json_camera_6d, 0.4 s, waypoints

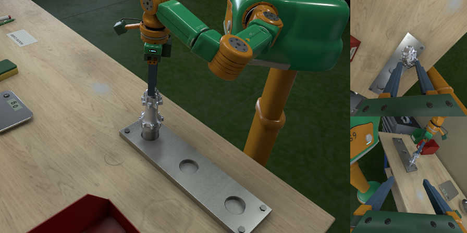R -36 -397 1055, -1 98 -18, -90 -9 -43, 80. L -59 -79 879, -9 75 66, 5 -65 76, 35. Camera 1628, 8 -74 -66
{"right": {"position": [-0.036, -0.397, 1.055], "rotation": [0.442, -0.156, -0.883, -0.897, -0.089, -0.433], "gripper": 0.080}, "left": {"position": [-0.059, -0.079, 0.879], "rotation": [-0.995, -0.101, -0.015, 0.054, -0.653, 0.755], "gripper": 0.035}}

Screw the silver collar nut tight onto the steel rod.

{"right": {"position": [-0.036, -0.397, 1.055], "rotation": [0.443, -0.156, -0.883, -0.897, -0.090, -0.434], "gripper": 0.080}, "left": {"position": [-0.059, -0.079, 0.879], "rotation": [-0.750, 0.383, -0.539, -0.655, -0.538, 0.530], "gripper": 0.035}}
